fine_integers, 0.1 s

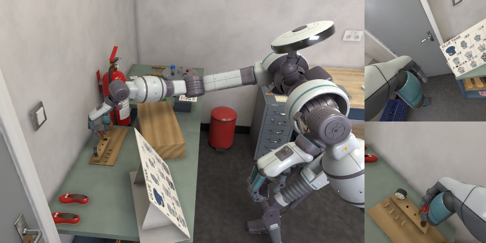R 1030 -88 109, -2 0 -100, 99 12 -2, 12, tips 21 41 153, 34 73 154, 9 74 155. L 418 594 383, 0 0 -100, -97 -26 0, 40, tips 21 -27 153, 30 -88 155, 6 -88 154. Base. Camera 721 1152 1006, -8 -83 -56, -100 7 3
102983,-8805,10915,-20757,-23430,184,1177,2138,4127,15293,3408,7258,15446,915,7428,15466,41770,59383,38291,-24874,19145,16,4035,2110,-2746,15323,2971,-8827,15452,598,-8815,15434,0,0,0

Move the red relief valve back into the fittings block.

103684,-8880,9114,-20848,-23560,24,0,2229,5499,14897,3285,6671,15250,877,6727,15182,41719,59298,38295,-24876,19151,-3,4063,2102,-2699,15323,2968,-8843,15455,601,-8818,15430,-19,-6,-2
